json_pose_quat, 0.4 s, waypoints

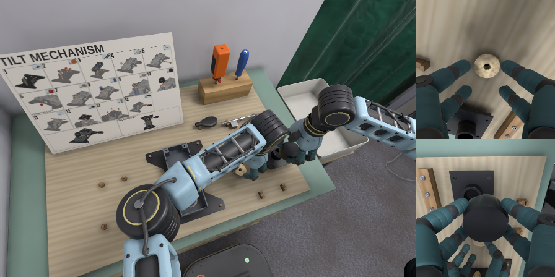R 418 -204 122, 0 0 -100, -100 0 0, 35, tips 19 -26 130, 19 25 131, -19 26 131, -19 -27 131. L 433 -73 61, 0 0 -100, 94 34 0, 35, tips 19 26 131, 19 -25 131, -19 -26 131, -19 26 131. Base. Camera 253 182 692, 42 -25 -87, -33 -94 11
{"right": {"position": [0.418, -0.204, 0.122], "rotation": [0.001, -0.707, 0.707, -0.001], "gripper": 0.035, "thumb": [0.019, -0.026, 0.130], "index": [0.019, 0.025, 0.131], "middle": [-0.019, 0.026, 0.131], "ring": [-0.019, -0.027, 0.131]}, "left": {"position": [0.433, -0.073, 0.061], "rotation": [0.001, 0.574, 0.819, -0.001], "gripper": 0.035, "thumb": [0.019, 0.026, 0.131], "index": [0.019, -0.025, 0.131], "middle": [-0.019, -0.026, 0.131], "ring": [-0.019, 0.026, 0.131]}, "base": [0.000, 0.000, 0.000]}

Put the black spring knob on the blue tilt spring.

{"right": {"position": [0.418, -0.203, 0.122], "gripper": 0.020, "thumb": [0.019, -0.013, 0.127], "index": [0.019, 0.003, 0.123], "middle": [-0.019, 0.006, 0.124], "ring": [-0.019, -0.006, 0.124]}, "left": {"position": [0.436, -0.069, 0.025], "index": [0.019, -0.026, 0.131]}}
